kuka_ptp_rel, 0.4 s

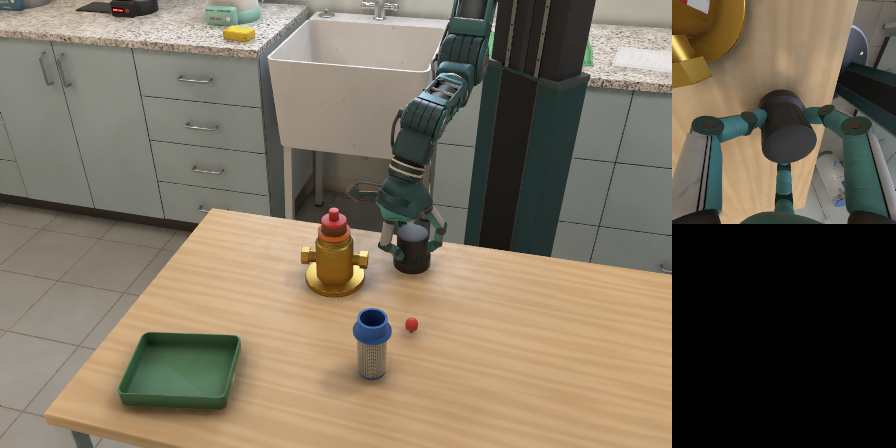R joints -31 24 69 -11 -69 -155, 466 229 908, -23 -3 -97, -96 -13 23, 51, tips 0 -31 150, 30 17 152, -31 18 152. Torso joints 829. Base. Camera 1135 948 1603, -48 -68 -55, -81 58 -1

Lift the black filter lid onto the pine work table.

PTP_REL {A1 -0.01, A2 0.02, A3 -0.06, A4 -0.01, A5 0.05, A6 0.02}
GRIP(54.0)
SET_thumb({thumb_x 0.0, thumb_y -33.5, thumb_z 15.1})
SET_index({index_x 49.2, index_y 23.1, index_z 35.1})
SET_middle({middle_x -50.1, middle_y 23.1, middle_z 33.1})
